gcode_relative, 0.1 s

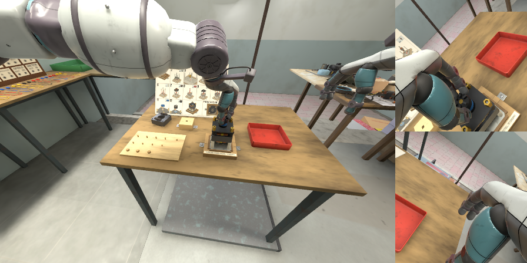R 726 -449 220, -1 0 -100, 100 -5 -1, 90, tips 22 3 153, 34 113 155, 9 113 154. L 694 -60 158, -1 1 -100, -89 45 1, 25, tips 22 -34 153, 34 -80 155, 9 -79 154. Base. Head 4 38. Camera 265 7 418, 79 6 -61, 7 -100 0

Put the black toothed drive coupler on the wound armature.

T1 G91 G1 X0.0 Y0.0 Z0.0 A0.0 B0.0 C0.0 S90.2
T2 G91 G1 X0.0 Y0.5 Z0.0 A-0.1 B-0.1 C-8.2 S10.1
